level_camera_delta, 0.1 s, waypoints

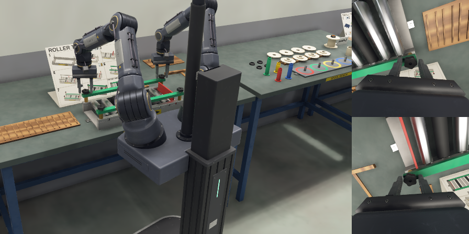R -23 865 1968, 0 100 0, -95 0 -30, 43. L -381 864 1741, 0 100 0, -98 0 -19, 43. Base. Camera 981, 3 49 87, 100 -6 0

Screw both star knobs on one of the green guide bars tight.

R500500500500500500486 L500500500500501500486 B500500500
